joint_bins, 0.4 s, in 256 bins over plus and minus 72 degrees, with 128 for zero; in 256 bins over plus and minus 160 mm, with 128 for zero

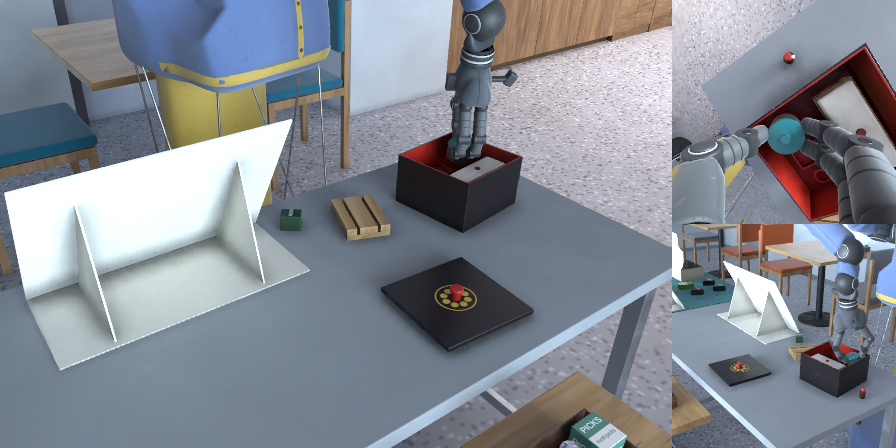R joints 110 17 -117 107 -58 21 -139, 665 51 108, -15 12 -98, 74 -65 -19, 39, tips 0 -31 176, 15 30 177, -15 31 177. Torso joints 634. Camera 1361 -988 653, -61 60 -52, 70 71 0

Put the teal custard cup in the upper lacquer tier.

128 129 128 129 128 127 129 42 128 128 128 128 128 128 128 128 128 128
